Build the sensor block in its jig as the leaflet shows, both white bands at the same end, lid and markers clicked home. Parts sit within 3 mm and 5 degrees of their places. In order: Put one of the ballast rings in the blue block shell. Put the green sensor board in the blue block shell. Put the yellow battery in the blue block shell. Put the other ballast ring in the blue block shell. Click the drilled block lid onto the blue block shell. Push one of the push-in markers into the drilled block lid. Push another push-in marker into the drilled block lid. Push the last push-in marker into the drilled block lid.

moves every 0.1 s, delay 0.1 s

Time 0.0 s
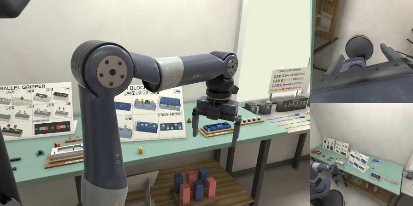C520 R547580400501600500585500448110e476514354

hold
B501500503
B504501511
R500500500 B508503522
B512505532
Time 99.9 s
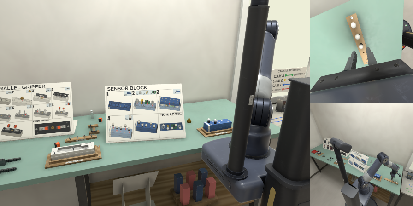C520 R647625557500600499527499404030e622505503

R500505500501499500500
hold
hold
hold
hold
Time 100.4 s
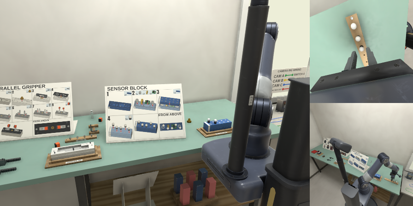C520 R647628557500600500528500404030e623506505

hold
R499499499
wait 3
R500508499
R500516499
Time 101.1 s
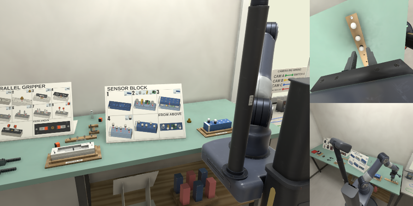C520 R647627557500600500528500404030e623506505

R500519500
R500516500
R500509499
R500503499
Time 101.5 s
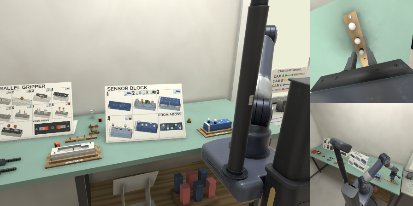C520 R647635557500600500528500404030e625510509

hold
hold
R500499499500500500470
hold
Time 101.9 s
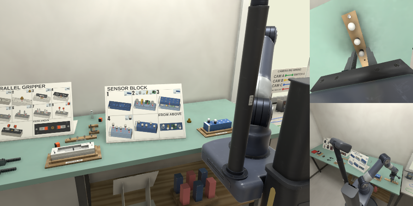C520 R647636557500600500528500404030e625510510

hold
R500500500
hold
hold
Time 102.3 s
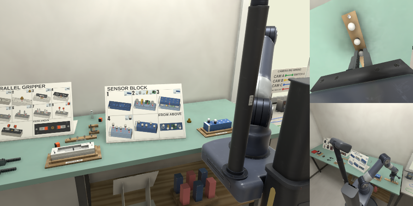C520 R647636557500600500528500404014e625510510

R499485499
R496470498
R484465492
R471469485
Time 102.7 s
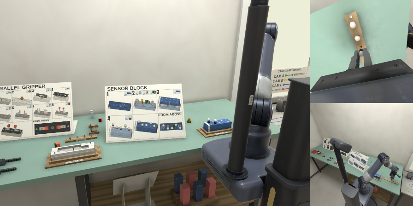C520 R646627557500600501528501404014e623507506

R460480480
R454493478
R452499477
R452500476
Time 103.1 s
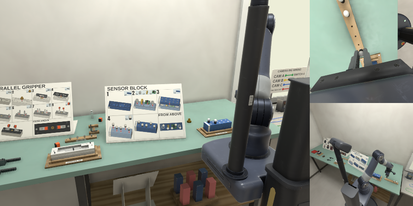C520 R627621548500600500528500404014e613498496

R453500477
R453500477499500500500
R453499477
R455499478
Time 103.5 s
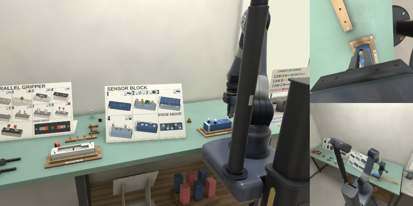C520 R607621537501600500528500404014e604494489

R463500482
R474500487
R487500493
R496500498
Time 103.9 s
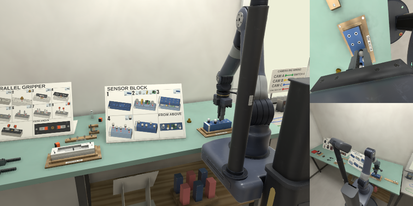C520 R592621530501600500528500404014e597492484

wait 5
R501500500
hold
hold
hold
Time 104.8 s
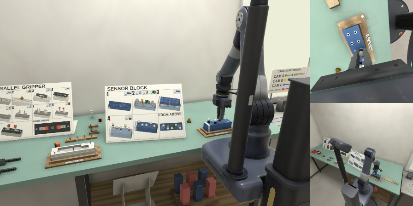C520 R592621530500600500528499404014e597492484

R500501500
R500503500
R500505500
R501505499
R501505499
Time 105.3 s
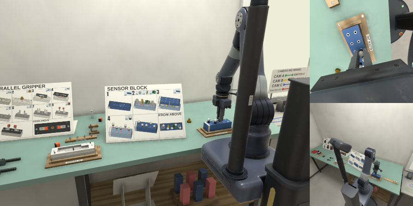C520 R592622530500600499528499404014e597492485

R500505499
R500505500
R500505500501500500500
R501506500
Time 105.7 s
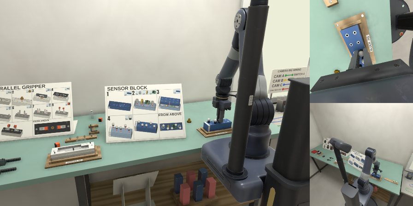C520 R592624530500600499528499404014e596493487

R501508500
R500509500
R500500500
hold
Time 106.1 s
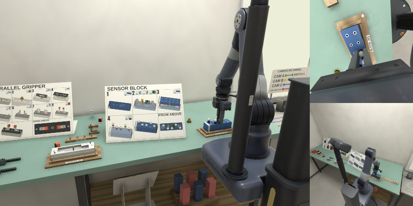C520 R592624530500600500528500404014e596493488

hold
hold
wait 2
R501500500500500500510
hold
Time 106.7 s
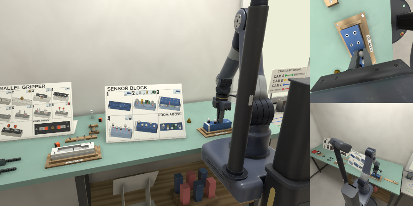C520 R592624530500600500528500404014e596493487

hold
hold
R500498500500500500506
R503488501
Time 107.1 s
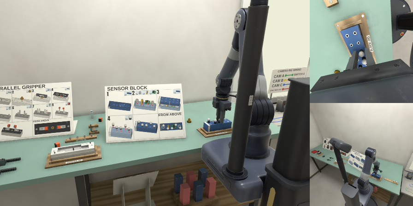C520 R592625530500600500528500404028e596493488

R508477503
R524480510
R540492517
R547499521
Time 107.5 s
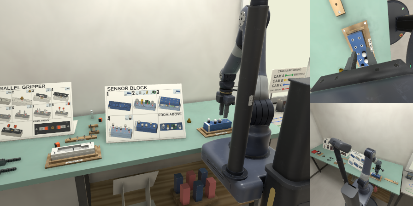C520 R599617534500600500528500404030e599491482

R548500522
R548500521
R549500521
R549500522
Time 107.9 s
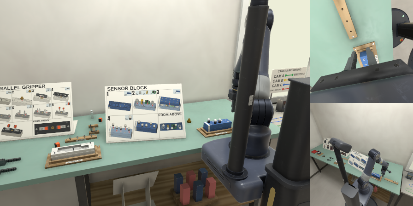C520 R620617543500600500528500404030e607494489

R548500522
R548501522
R548501521
R544508519500500500500
